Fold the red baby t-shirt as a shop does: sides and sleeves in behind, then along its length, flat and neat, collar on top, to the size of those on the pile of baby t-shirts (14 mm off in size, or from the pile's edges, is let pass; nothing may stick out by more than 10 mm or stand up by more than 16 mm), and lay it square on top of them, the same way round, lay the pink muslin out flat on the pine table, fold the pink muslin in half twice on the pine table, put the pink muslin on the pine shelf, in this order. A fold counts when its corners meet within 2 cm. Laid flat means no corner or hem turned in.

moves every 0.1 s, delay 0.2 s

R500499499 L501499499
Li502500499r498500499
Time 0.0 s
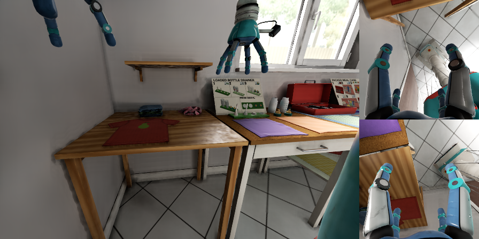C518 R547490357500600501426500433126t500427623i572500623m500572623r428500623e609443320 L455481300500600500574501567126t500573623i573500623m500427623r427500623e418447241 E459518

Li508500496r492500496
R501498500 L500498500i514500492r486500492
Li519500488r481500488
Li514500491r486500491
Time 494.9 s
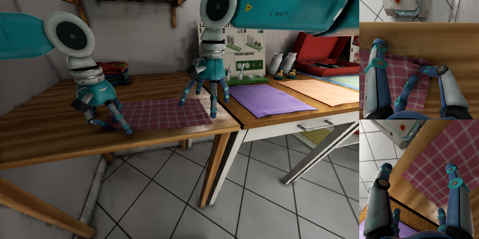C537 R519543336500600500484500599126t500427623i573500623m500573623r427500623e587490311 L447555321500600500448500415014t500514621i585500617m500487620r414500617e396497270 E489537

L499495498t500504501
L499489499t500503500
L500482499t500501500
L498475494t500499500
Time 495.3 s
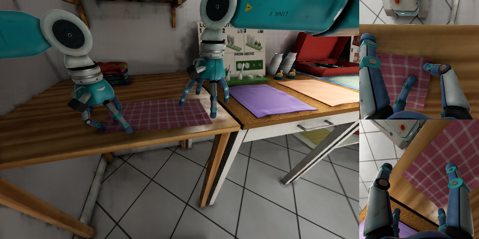C537 R519543336500600500484500599126t500427623i573500623m500573623r427500623e587490311 L447554321500600500448500415028t500522623i595500609m500480623r405500609e396497269 E489537

L493472483
L491477481
L495488488
hold
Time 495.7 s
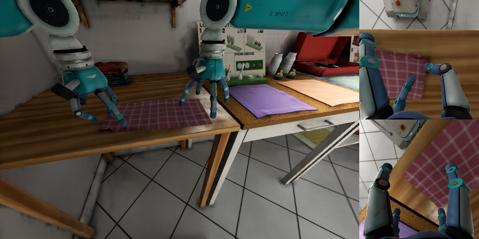C537 R519543336500600500484500599126t500427623i573500623m500573623r427500623e587490311 L445545318500600500448500415029t500522623i596500608m500479623r404500609e392493268 E489537

hold
hold
R497497499500504500500t500505500i495500500m500495500r506500500
R493497500500509500500
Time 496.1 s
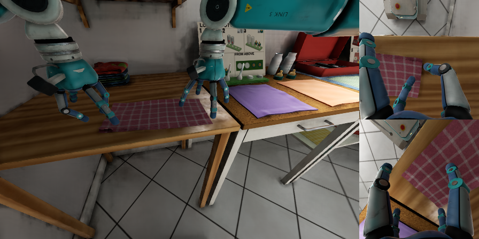C537 R519543336500600500484500599126t500427623i573500623m500573623r427500623e587490311 L444542315500600500448500415029t500521623i596500608m500479623r404500609e390492267 E489537

R489496500501513500500t500505500i496500500r505500500
R487495500501516500500t500504500i496500500m500496500r503500500
R487495501500518500500t500500501i498500501m500498501r503500501
R486496501500518500500t500501501i497500501m500497501r504500501
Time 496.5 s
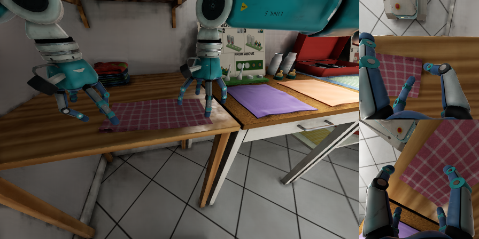C537 R516543336500600500495500600123t500432623i568500624m500568624r433500623e585490311 L444542315500600500448500415029t500521623i596500608m500479623r404500609e390492267 E489537

R485497501500518500500t500499500i499500500m500499500r501500500
R486498500500518500500t500502500i497500500m500498500r503500500
R486498500500518500500m500498500
R486498500500518500500t500501500i501500500m500501500r501500500
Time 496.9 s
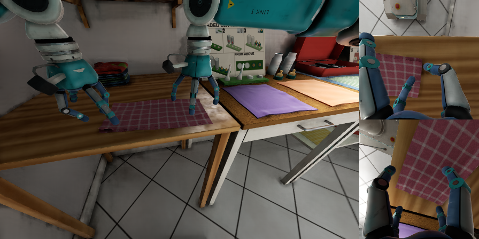C537 R510541337500600500521500598118t500434624i565500624m500565624r437500624e578491312 L444542315500600500448500415029t500521623i596500608m500479623r404500609e390492267 E489537

R485498501500518500500t500502500i499500500m500498500r502500500
R485498501501518500500t500500499i502500499m500501499r497500499
R486498501501518500500i501500499
R486499500500518500500
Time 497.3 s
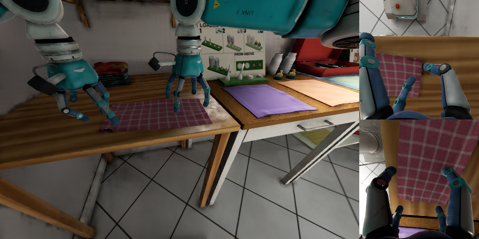C537 R504541337500600499547500588116t500435624i564500624m500564624r438500624e572492312 L444542315500600500448500415029t500521623i596500608m500479623r404500609e390492267 E489537

R485500500500518500500e485506497
R485501501500518500500r499500500
R485503501500517500500
R485504501501517500500
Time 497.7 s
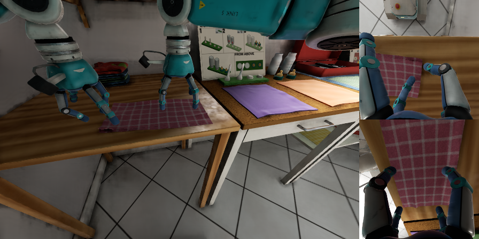C537 R498541338500600500569500572117t500435623i565500623m500565623r436500623e565492312 L444542315500600500448500415029t500521623i596500608m500479623r404500609e390492267 E489537

R484505501501518500500
R485506501500518501500
R485507501500518501500
R485508501500518500500
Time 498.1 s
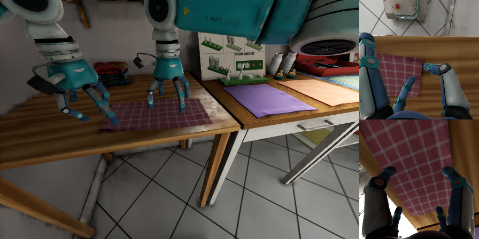C537 R491544339501600500585500552117t500435623i565500623m500565623r435500623e558494311 L444542315500600500448500415029t500521623i596500608m500479623r404500609e390492267 E489537

R485508501500517500500
R487507500501515500500
R490505500501512500500
R493504500500508500500
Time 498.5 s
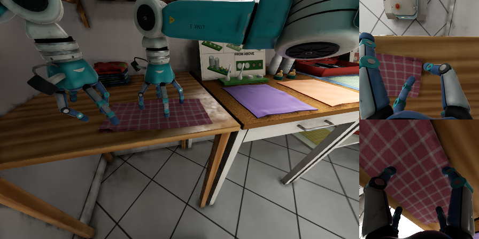C537 R485548339500600500596500528117t500435623i565500623m500565623r435500623e550495308 L444542315500600500448500415029t500521623i596500608m500479623r404500609e390492267 E489537

R496502500500504500500
hold
hold
R501498499
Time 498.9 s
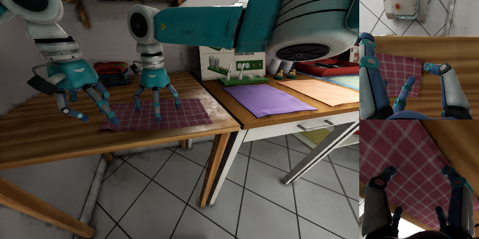C537 R481550339500600500599500515117t500435623i565500623m500565623r435500623e546495307 L444542315500600500448500415029t500521623i596500608m500479623r404500609e390492267 E489537

hold
hold
R500502499
R500506499
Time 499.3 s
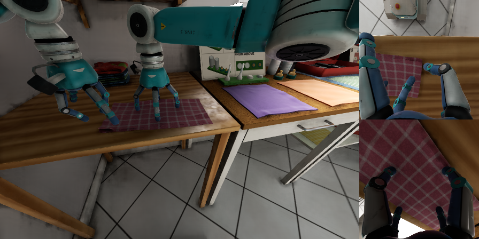C537 R481550339500600500599500515117t500435623i565500623m500565623r435500623e546495307 L444542315500600500448500415029t500521623i596500608m500479623r404500609e390492267 E489537

R500507499
R500505500
R500504500
R500503499
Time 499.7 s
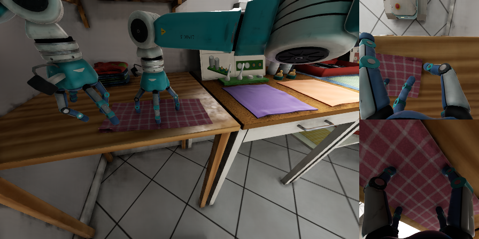C537 R481553339500600500599500515117t500435623i565500623m500565623r435500623e546496307 L444542315500600500448500415029t500521623i596500608m500479623r404500609e390492267 E489537

hold
hold
hold
R500500499
R500501499
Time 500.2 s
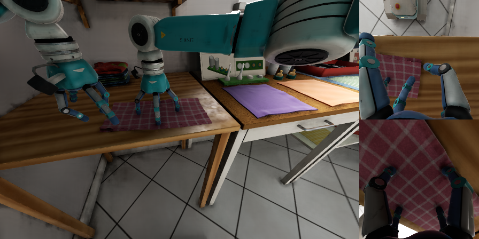C537 R481554339500600500599500515117t500435623i565500623m500565623r435500623e546496306 L444542315500600500448500415029t500521623i596500608m500479623r404500609e390492267 E489537

Rm500499500
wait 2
R501501500500498500500r501500501
R501501501500495500500
R501501503500492501500
R502501505500489501500
R503501505500488500500
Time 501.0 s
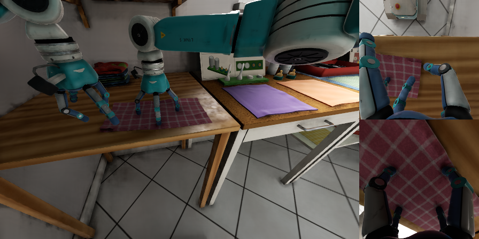C537 R481554340500600500598500518117t500435623i565500623m500565623r434500623e545496306 L444542315500600500448500415029t500521623i596500608m500479623r404500609e390492267 E489537

R502501505500488500500
R502501505501488500500r502500500
R502501505501487500500i501500500r503500500
R502501505500487500500
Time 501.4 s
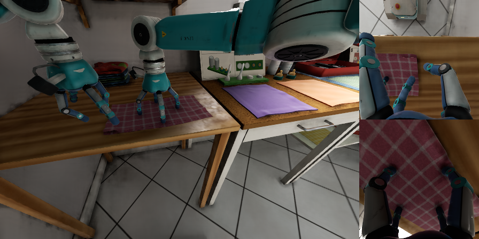C537 R482554342500600500594500534117t500435623i564500623m500565623r434500623e545495307 L444542315500600500448500415029t500521623i596500608m500479623r404500609e390492267 E489537

R502501505500488500500r503500501
R502501505500488501500
R502501505500488501500m500499501
R502501505500488500500
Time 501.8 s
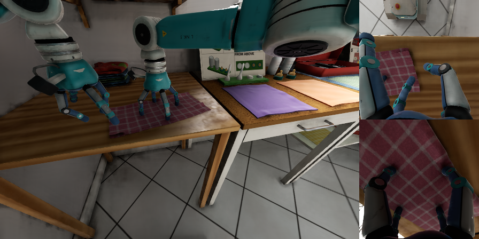C537 R483554344500600500587500550117t500435623i565500623m500565623r435500623e544494307 L444542315500600500448500415029t500521623i596500608m500479623r404500609e390492267 E489537

R502501504500489500500
R501501503500492500500
R501501502500494501500
R501501501500496501500
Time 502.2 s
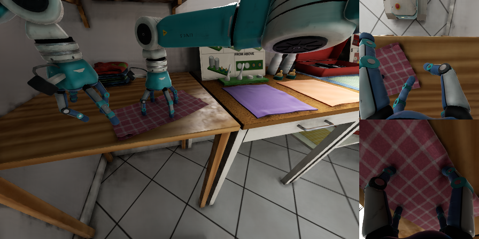C537 R483554346500600500578500563117t500435623i565500623m500565623r435500623e544492307 L444542315500600500448500415029t500521623i596500608m500479623r404500609e390492267 E489537

Rm500498500
hold
hold
hold
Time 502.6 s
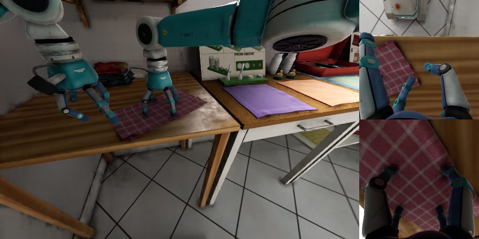C537 R483554347500600500574500567116t500435623i565500623m500565623r435500623e543492307 L444542315500600500448500415029t500521623i596500608m500479623r404500609e390492267 E489537

R501501501500497501500
R501501501500493501500r502500501
R502501502500489500500
R503501502501486500500
R502501502501485501500i499500500
